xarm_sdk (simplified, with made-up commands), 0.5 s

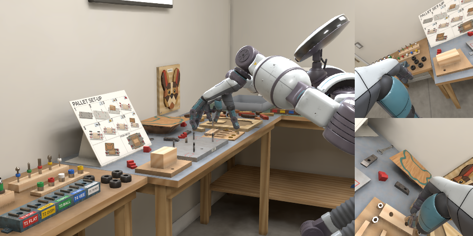R 600 -538 88, -1 -20 -98, 93 -36 6, 0, tips 21 44 153, 24 72 155, 9 53 85. L 572 328 229, 1 0 -100, -100 0 -1, 119, tips 22 14 152, 30 -130 154, 6 -130 154. Base. Camera 542 1976 555, 10 -98 -18, -100 -10 -1
right.set_servo_cartesian([600.3, -538.2, 87.6, 176.6, 10.9, 68.4])
right.set_gripper_position(0)
right.move_thumb(21.2, 44.1, 153.3)
right.move_index(24.1, 71.8, 155.3)
right.move_middle(9.0, 53.3, 85.2)
left.set_servo_cartesian([571.5, 328.4, 228.8, -179.6, -0.1, -90.0])
left.set_gripper_position(850)
left.move_thumb(21.5, 13.5, 151.9)
left.move_index(29.9, -129.7, 153.6)
left.move_middle(5.8, -130.2, 154.5)
base.move(0.0, 0.0, 0.0)

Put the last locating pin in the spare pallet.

right.set_servo_cartesian([612.8, -421.7, 111.4, 176.7, 11.1, 68.4])
right.move_thumb(21.6, 51.2, 151.7)
right.move_index(25.1, 64.9, 153.3)
right.move_middle(9.0, 54.5, 81.8)
left.set_servo_cartesian([572.0, 328.9, 228.3, -179.6, -0.1, -90.0])
